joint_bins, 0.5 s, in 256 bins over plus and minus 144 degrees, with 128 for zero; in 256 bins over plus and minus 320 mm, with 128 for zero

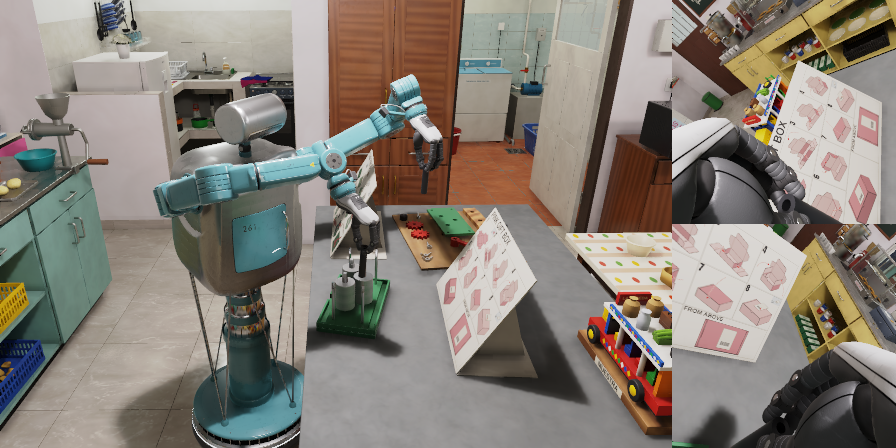R joints 123 7 -96 75 80 -78 65, 588 17 253, -1 -2 -100, 100 9 -1, 9, tips 16 35 124, 24 59 126, 6 59 125. L joints 141 53 -94 88 93 -90 35, 532 311 389, 0 0 -100, -100 0 0, 9, tips 15 -34 125, 24 -58 125, 7 -58 126. Torso joints 264. Base. Camera 1448 -825 854, -69 60 -41, 66 75 -1

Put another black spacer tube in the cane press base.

127 128 127 129 127 129 129 0 128 128 128 128 128 128 128 128 128 128 128 128 128 128 128 128 0 128 128 128 128 128 128 128 128 128 128 128 128 128
